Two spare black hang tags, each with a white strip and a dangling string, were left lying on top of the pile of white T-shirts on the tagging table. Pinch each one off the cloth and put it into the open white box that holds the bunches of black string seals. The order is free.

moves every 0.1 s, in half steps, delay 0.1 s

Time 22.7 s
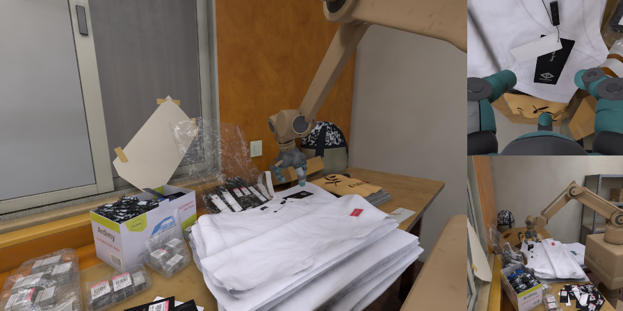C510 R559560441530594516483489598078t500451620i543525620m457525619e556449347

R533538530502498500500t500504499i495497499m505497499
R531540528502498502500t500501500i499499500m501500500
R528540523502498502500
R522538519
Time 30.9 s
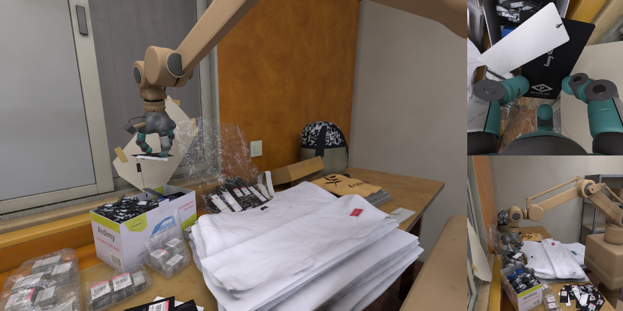C510 R442524412494597525441476577044t500467620i530517619m475515618e517443324

hold
hold
hold
hold
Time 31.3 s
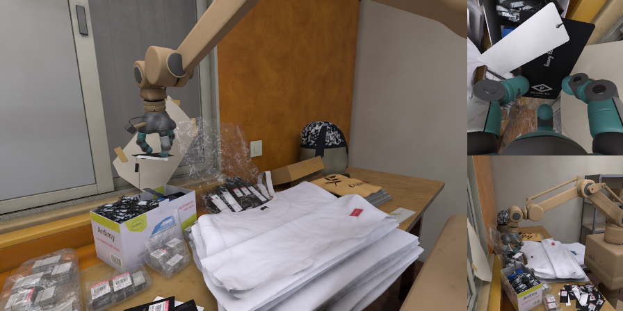C510 R442524413494597525441476577044t500467620i530517619m475515618e517443324

hold
hold
hold
hold
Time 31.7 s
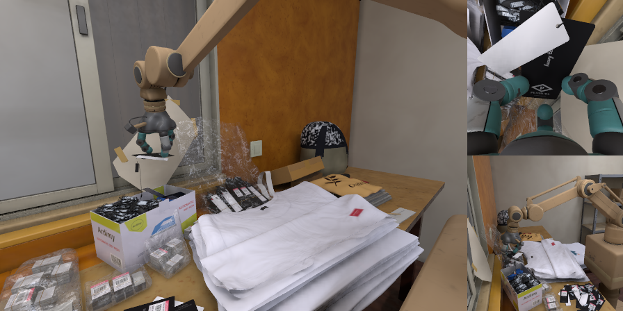C510 R442524413494597525441476577044t500467620i530517619m475515618e518443324

hold
hold
hold
hold
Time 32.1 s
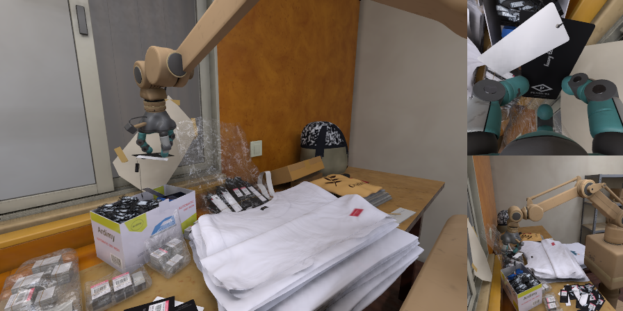C510 R442524413494597525441476577044t500467620i530517619m475515618e518443324

hold
hold
hold
hold
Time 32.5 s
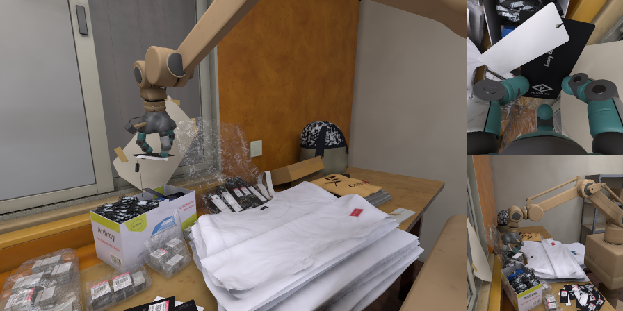C510 R442524413494597525441476577044t500467620i530517619m475515618e518443324

hold
hold
hold
hold
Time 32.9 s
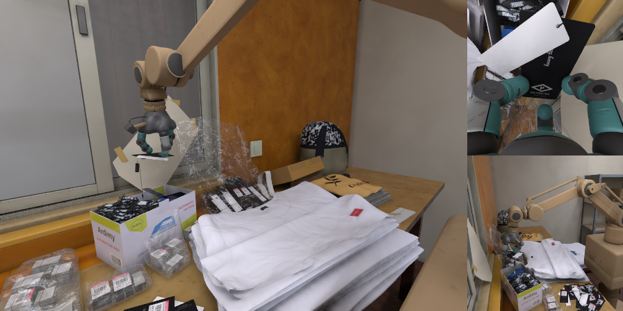C510 R442524413494597525441476577044t500467620i530517619m475515618e518443324

hold
hold
hold
hold
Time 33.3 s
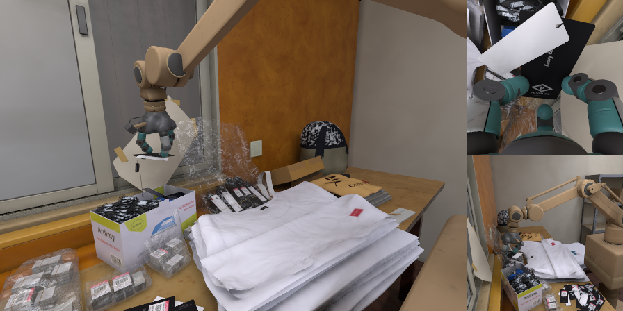C510 R442524413494597525441476577044t500467620i530517619m475515618e518443324

hold
hold
hold
hold
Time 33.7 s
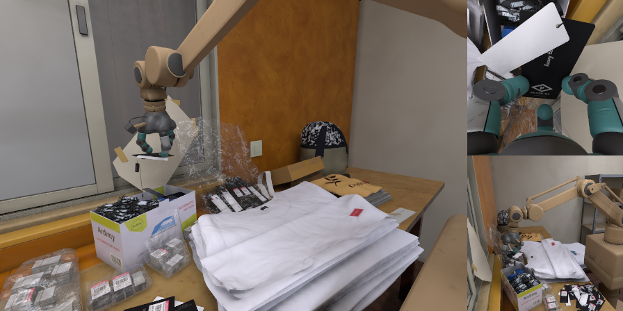C510 R442524413494597525441476577044t500467620i530517619m475515618e518443324

hold
hold
hold
R502516502
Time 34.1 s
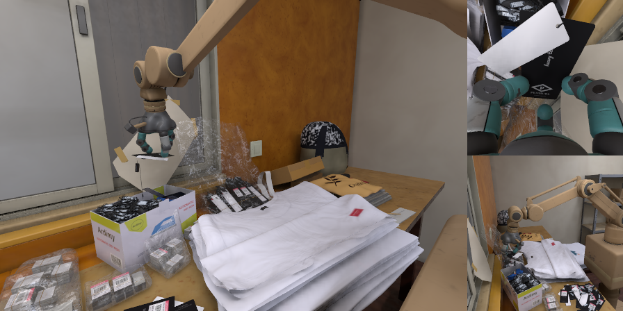C510 R442524413494597525441476577044t500467620i530517619m475515618e518443324

R502534504
R500552504
R500562502
R502568502
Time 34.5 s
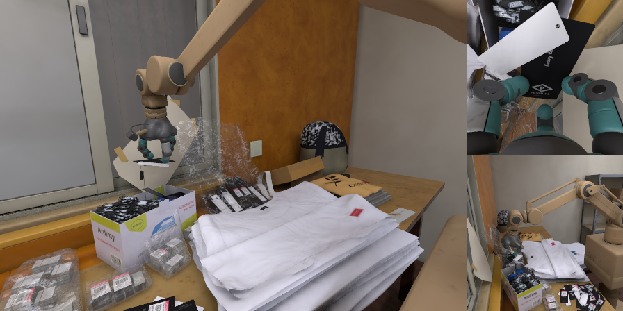C510 R442531413494597525441476577044t500467620i530517619m475515618e516446325

R502568502
R500562502
R500556500
R500546498
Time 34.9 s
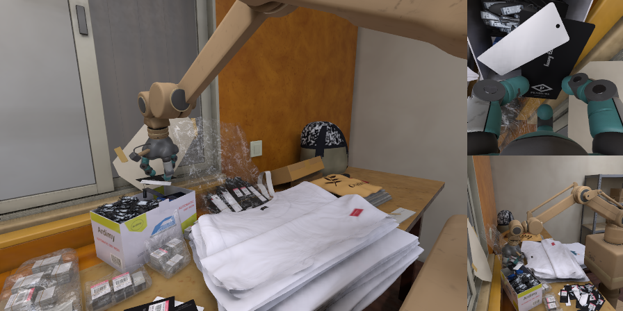C510 R442545414494597525441476577044t500467620i530517619m475515618e514453328

R502536500
R500522500
R500512500
R500504498
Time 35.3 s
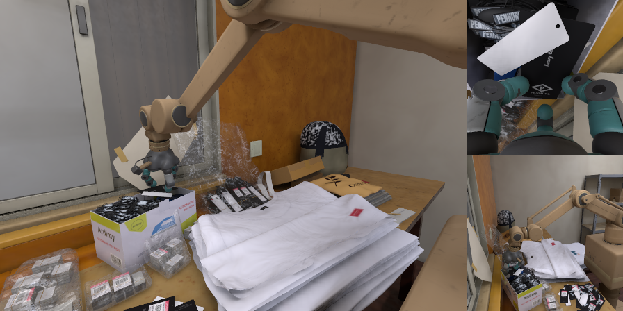C510 R442553414494597525441476577044t500467620i530517619m475515618e513457329

hold
hold
hold
hold
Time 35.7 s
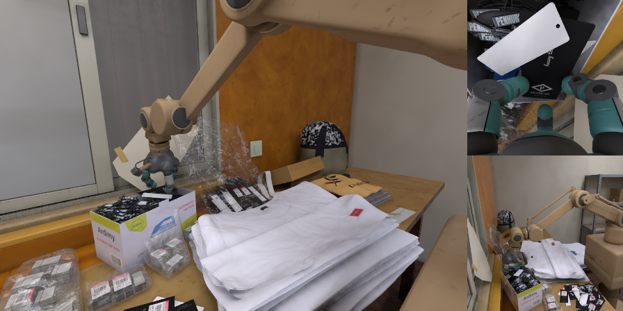C510 R442554414494597525441476577044t500467620i530517619m475515618e512458329

hold
hold
hold
hold
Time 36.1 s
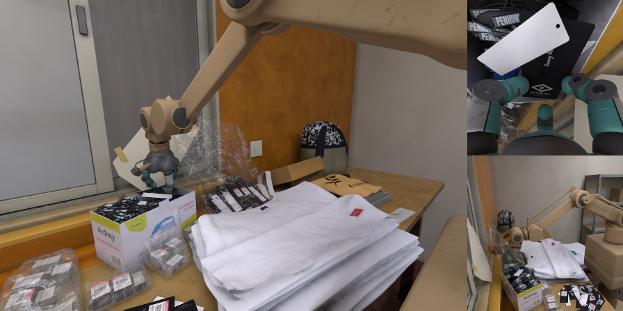C510 R442554414494597525441476577044t500467620i530517619m475515618e512458329

R500500500t500503499i496498499m499501501
R500502500t500496500i503502500m493504502
Rt500487500i510506500m485508502
Rt500485500i513508500m483510501
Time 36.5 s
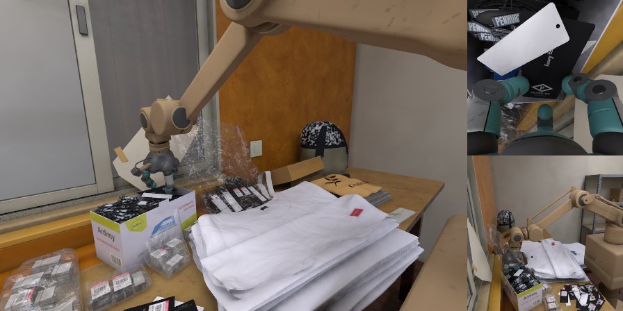C510 R442554414494597525441476577045t500467620i530517620m473515619e512458330

R502500500t500487500i512507500
hold
R500496500
R500492498
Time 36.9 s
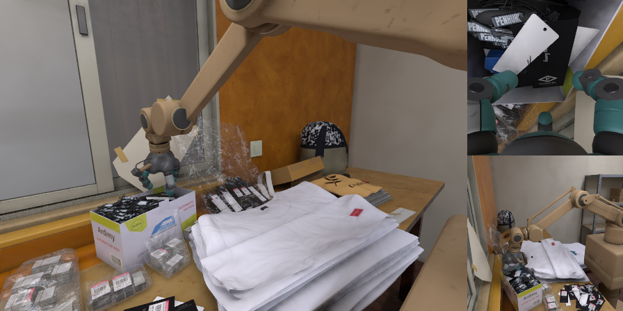C510 R442554414494597525441476577076t500452620i542524620m458524620e512458330

R500480498
R502466498
R502448496
R505434494
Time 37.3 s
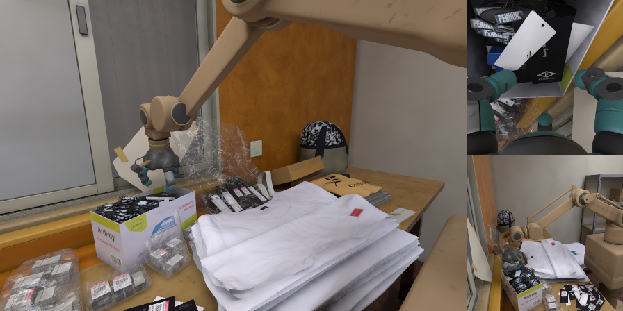C510 R442550414494597525441476577079t500450620i543525620m456525620e513456329

R509422491
R514416485
R521414478
R523418474
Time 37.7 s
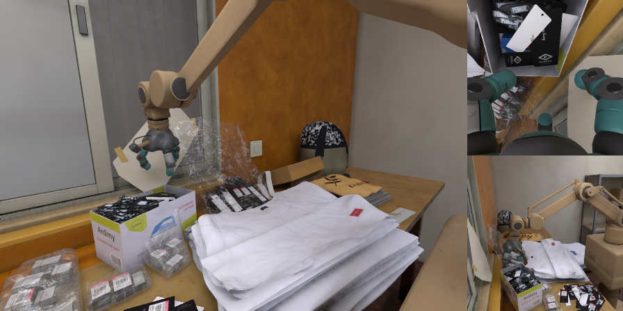C510 R444535412494597525441476577079t500450620i544525620m456525620e517446325

R523430474
R521444476
R518460480
R516470484
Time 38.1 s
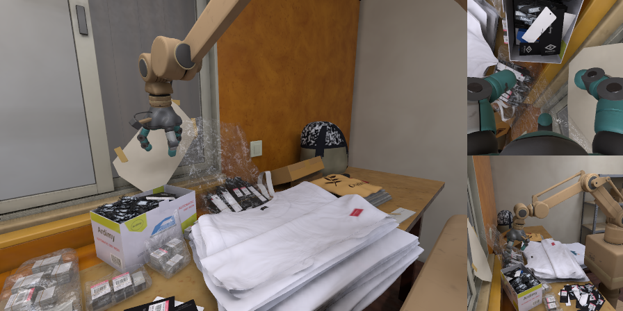C510 R449520407494597525441476577079t500450620i544525620m456525620e522434319

R509484491
hold
hold
hold
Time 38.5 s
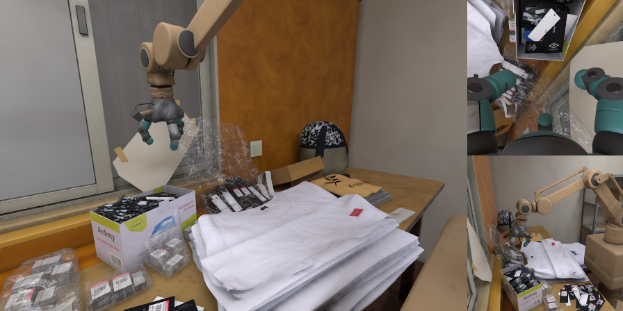C510 R451516404494597525441476577079t500450620i544525620m456525620e525431316

hold
hold
hold
hold
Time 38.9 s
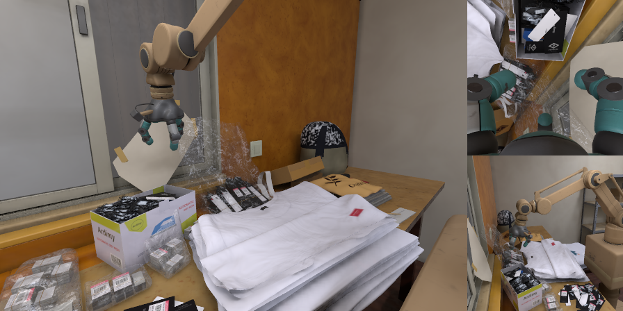C510 R451516404494597525441476577079t500450620i544525620m456525620e525431316

hold
hold
hold
hold
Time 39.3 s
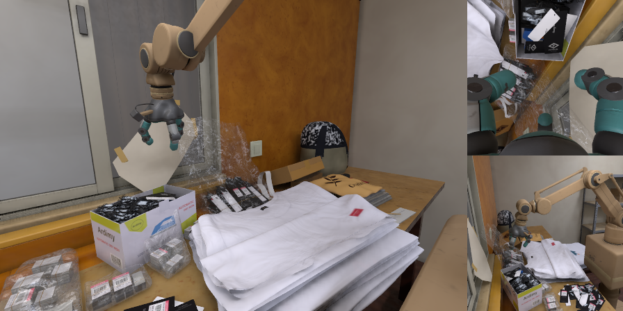C510 R451516404494597525441476577079t500450620i544525620m456525620e525431316

hold
hold
hold
hold
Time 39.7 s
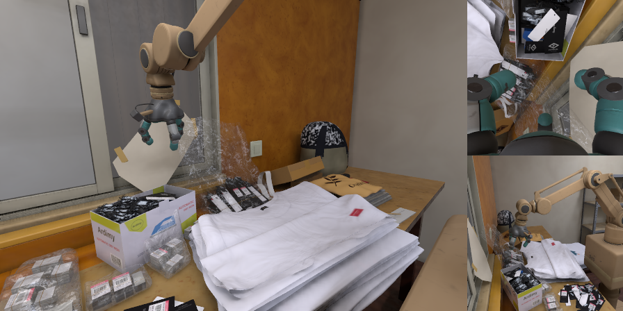C510 R451516404494597525441476577079t500450620i544525620m456525620e525431316

done
